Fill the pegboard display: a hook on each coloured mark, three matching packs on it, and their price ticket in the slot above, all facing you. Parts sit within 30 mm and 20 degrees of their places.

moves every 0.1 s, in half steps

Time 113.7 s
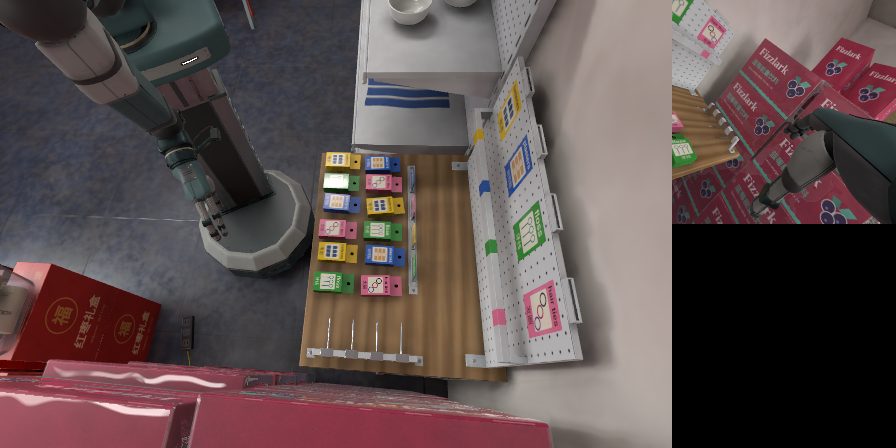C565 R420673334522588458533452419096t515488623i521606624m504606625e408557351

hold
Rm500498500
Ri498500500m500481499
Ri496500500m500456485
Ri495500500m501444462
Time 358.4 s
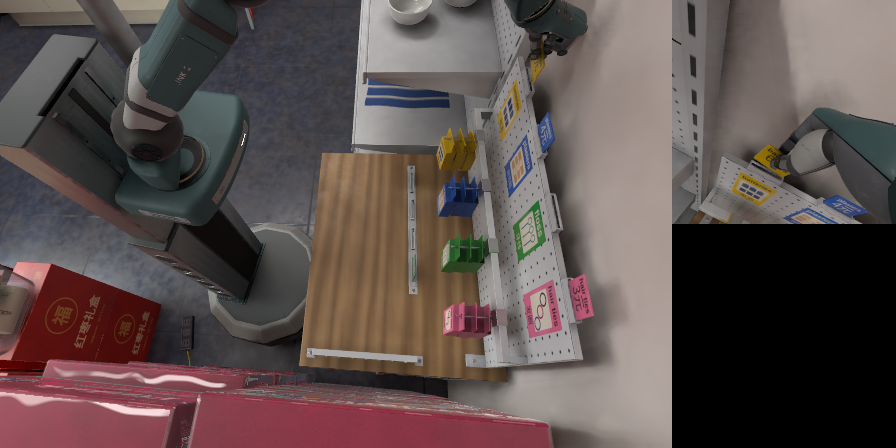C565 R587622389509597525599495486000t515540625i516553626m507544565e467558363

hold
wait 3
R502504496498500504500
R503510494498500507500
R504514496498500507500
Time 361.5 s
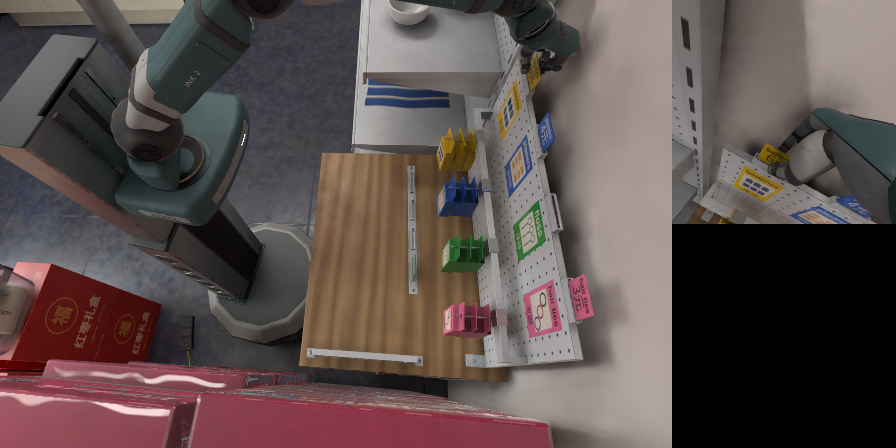C565 R588631390505597524599499486007t516531625i515562626m507544567e471563363

Rt500499500i500503499m500500502
Ri500498500m500500502
Rm499500502
hold
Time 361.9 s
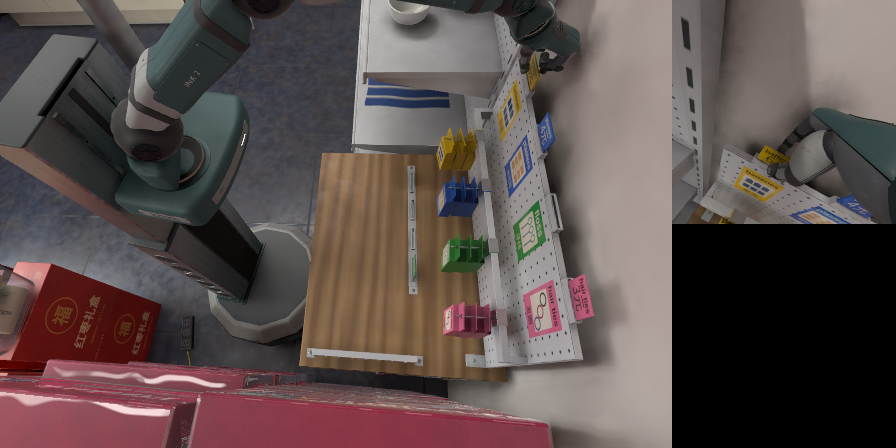C565 R588631390505597524599499486009t516530625i515564625m507544571e471563363

Rm500500502
Rm500500502
Rm500500502
R500494500m500500502
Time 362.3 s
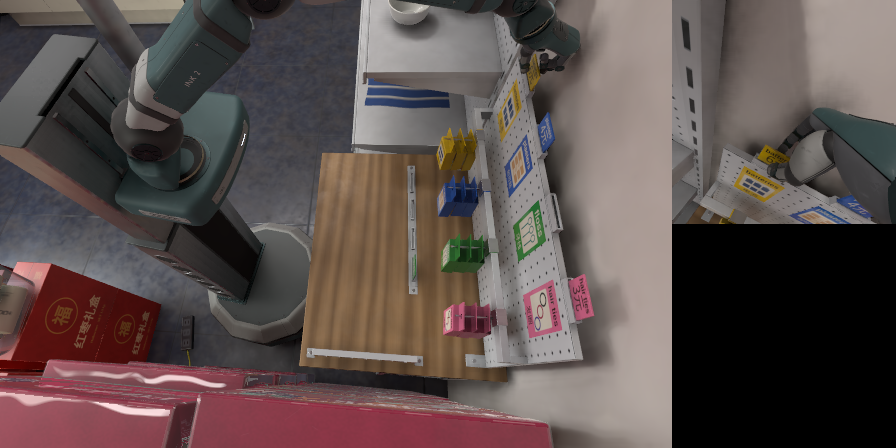C565 R588631390505597524599499486009t516530625i515564625m506544573e471563363

R500482500
R500468500
R500454500
R482452495
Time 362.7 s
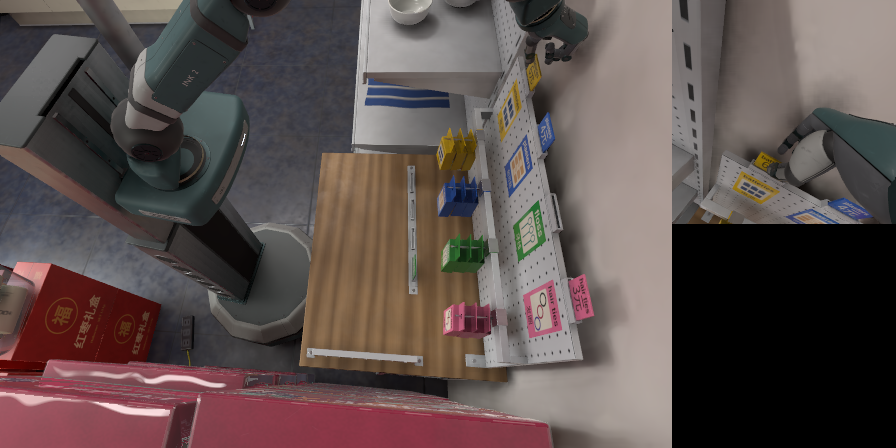C565 R588624390505597524599498486009t516530625i515564625m506543574e471562363

R452456487499498499500
R420480473496496498500
R394514457492494500500
R383544445490494501500
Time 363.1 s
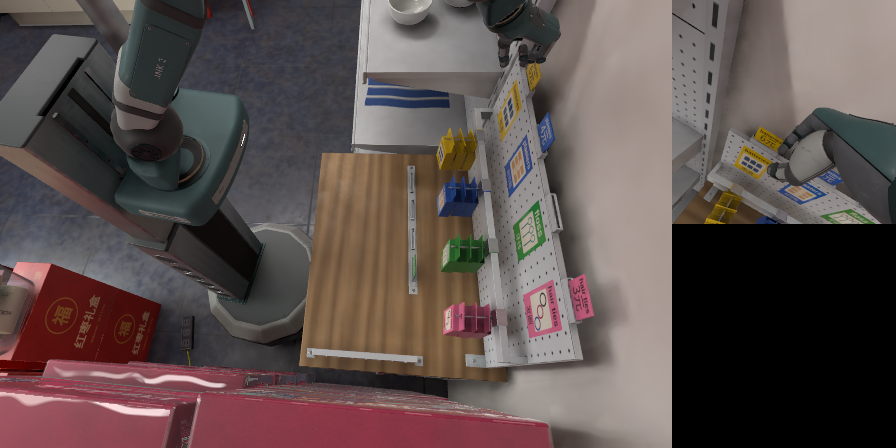C565 R571623383505598520599497489009t516530625i515564625m506543574e458549360

R382556441489494502500
R386562440489494502500
R396572436489496502500
R410586431489496502500
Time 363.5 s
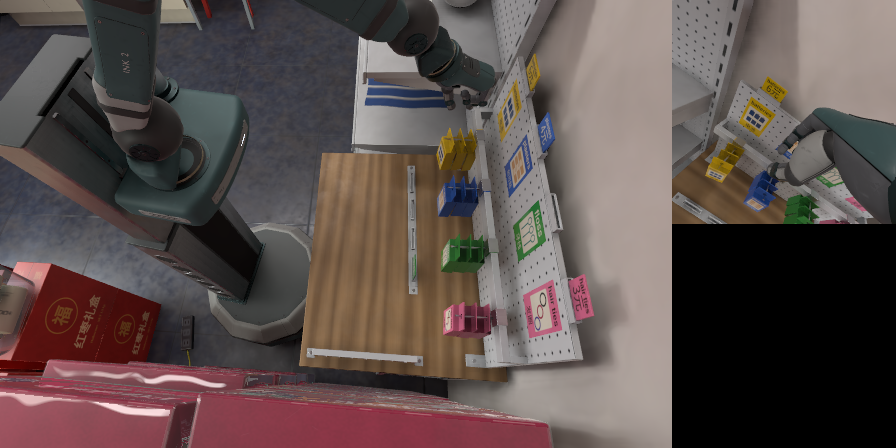C565 R551634372505599514600496492009t516530625i515564625m506543574e443540356

R427598426487498501500
R446610425487498501500
R461616424487500504500
R476620424487500504500
